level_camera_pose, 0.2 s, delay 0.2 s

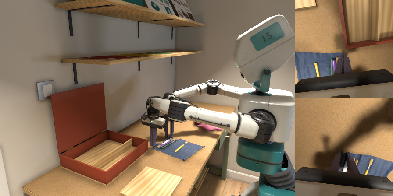R 138 584 1274, 2 100 0, 87 -2 -50, 23. L 30 566 1135, -1 100 5, -87 -4 50, 2. Base. Camera 596, 0 25 97, 100 1 0
R535646569502600500587498450023 L507642534499600505413496550002 B500500500

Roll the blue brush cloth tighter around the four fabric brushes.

R535646568501600500587499450009 L507642534499600505413496550000
